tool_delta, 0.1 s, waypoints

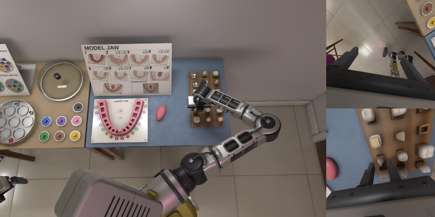R 158 1144 386, 0 100 0, 100 0 2, 32. L -591 948 -10, 0 100 0, 79 0 61, 110. Base. Camera 1207, -1 95 32, 100 1 0

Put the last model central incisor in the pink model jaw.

R500500523500500500500 L500500500 B501500500
